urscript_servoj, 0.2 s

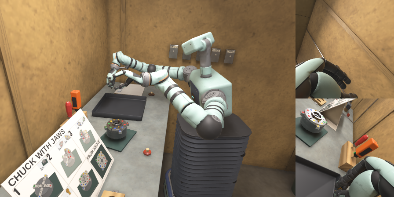R joints 85 49 -35 68 116 -98 7, 661 -177 188, 0 -1 -100, 56 83 -1, 3, tips 12 28 104, 19 41 105, 6 45 105. L joints 70 86 -26 125 49 -89 105, 592 320 385, 81 12 -58, -54 -25 -81, 20, tips 13 -23 105, 17 -56 105, 3 -55 105. Torso joints 159. Base. Camera 516 1089 678, -8 -91 -41, -100 6 6
servoj([1.4887, 0.8529, -0.6178, 1.1889, 2.0182, -1.7074, 0.1153]) # right
rq_move(246) # right
set_thumb([0.012, 0.028, 0.104]) # right
set_index([0.019, 0.041, 0.105]) # right
set_middle([0.006, 0.045, 0.105]) # right
servoj([1.2250, 1.5070, -0.4547, 2.1768, 0.8636, -1.5581, 1.8345]) # left
rq_move(193) # left
set_thumb([0.013, -0.023, 0.105]) # left
set_index([0.017, -0.056, 0.105]) # left
set_middle([0.003, -0.055, 0.105]) # left
set_torso([0.159])
set_base([0.000, 0.000, 0.0000])

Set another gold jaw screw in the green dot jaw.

servoj([1.5260, 0.7998, -0.6280, 1.1537, 2.0166, -1.7114, 0.0992]) # right
rq_move(255) # right
set_thumb([0.012, 0.030, 0.104]) # right
set_index([0.020, 0.043, 0.105]) # right
set_middle([0.005, 0.045, 0.105]) # right
servoj([1.2251, 1.5073, -0.4542, 2.1777, 0.8637, -1.5572, 1.8343]) # left
rq_move(192) # left
set_base([0.000, 0.000, -0.0002])
